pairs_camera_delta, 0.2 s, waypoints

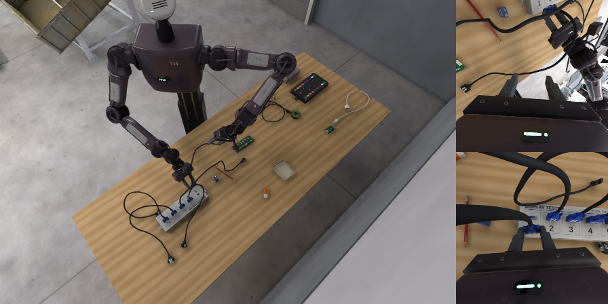R -206 185 1508, 43 78 45, -66 61 -43, 33. L -72 -49 1436, -60 36 71, -77 -3 -64, 58. Base. Camera 1505, -2 -48 -88

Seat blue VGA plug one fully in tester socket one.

R: position x=+17 y=+22 z=+1 rotation rx=+2.2 ry=+6.0 rz=+2.9 grip=-33 | L: position x=+36 y=+18 z=-10 rotation rx=-3.3 ry=+8.0 rz=-0.9 | base forward=+0 left=+0 turn_left=+0.0
